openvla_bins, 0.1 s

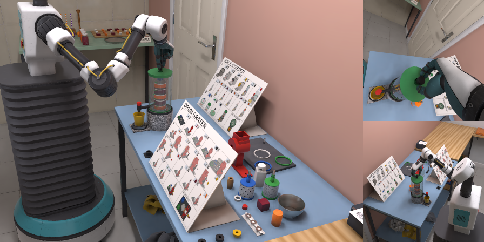R -96 -257 1632, -4 89 45, 24 -43 87, 28, tips 15 25 124, 23 69 125, 6 68 125, -10 40 66, -22 39 60. Base. Camera 822, 4 -89 -45

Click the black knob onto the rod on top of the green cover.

128 128 128 128 128 128 74 128 128 128 128 128 128 128 128 128 128 128 128 128 128 128 128 128 128
